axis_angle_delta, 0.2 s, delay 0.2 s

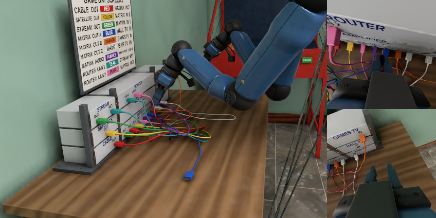R 486 -421 173, 67 -12 -73, -17 -98 0, 32. L 599 -110 93, 50 1 -86, 0 -100 -1, 11. Base. Camera 165 1048 446, 31 -90 -30, -95 -31 -6

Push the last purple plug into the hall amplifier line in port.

right position: 0.0 0.0 0.0
left position: 0.9 0.2 0.2; rotation: -0.97 0.24 0.00 0.7; gripper: 0.0
base: 0.0 0.0 0.0
